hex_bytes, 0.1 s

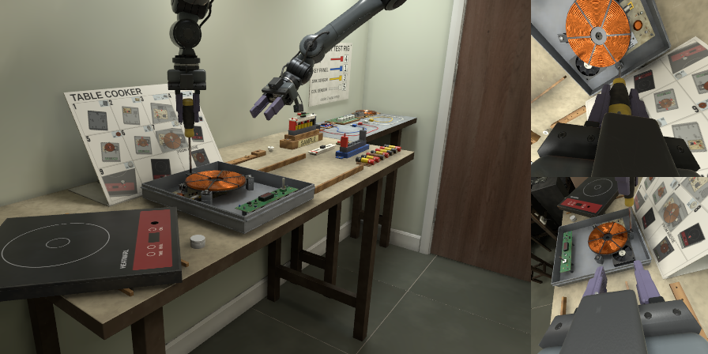R -9 204 1259, -56 54 -62, -74 0 67, 46. L -199 195 1120, 0 100 -1, -99 0 -15, 30. Base. Camera 1195, 0 30 95, 100 -2 0

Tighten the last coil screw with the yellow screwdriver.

8008008008008008008258008037D980A7E77F0FFF800800800
